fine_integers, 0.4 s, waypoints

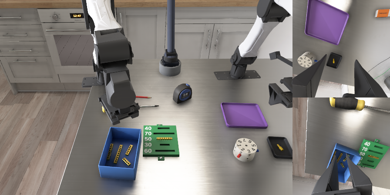R 404 -231 107, -3 0 -100, -40 92 1, 26. L 397 294 123, 0 1 -100, -4 100 1, 75. Camera 943 -164 595, -78 4 -62, 6 100 -1
40428,-23056,10716,6378,-30475,-80,2595,39722,29401,12345,554,-31392,-130,7500

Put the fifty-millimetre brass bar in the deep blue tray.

41112,-16073,8442,14014,-27881,0,1795,39721,29405,12345,555,-31392,-130,7500
